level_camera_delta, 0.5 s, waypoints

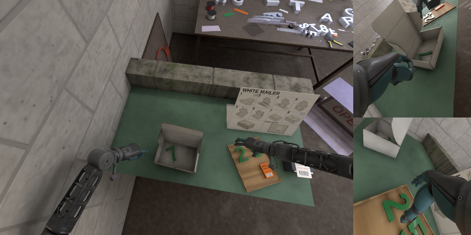R 397 871 185, 1 100 -1, -77 1 64, 96, tips 15 -9 123, 24 103 125, 6 103 125, -10 41 66. L -214 802 136, -6 100 0, -82 -5 -57, 0, tips 33 -78 95, 28 -109 122, 5 -40 64, -10 -38 59. Base. Head -5 66. Camera 1811, 0 91 41, 100 0 0

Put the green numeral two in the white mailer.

R494551501501499500479t500515501i500488500m500489500r500500500 L500500500t500499500i500500500m500500500r500500500 B500500500
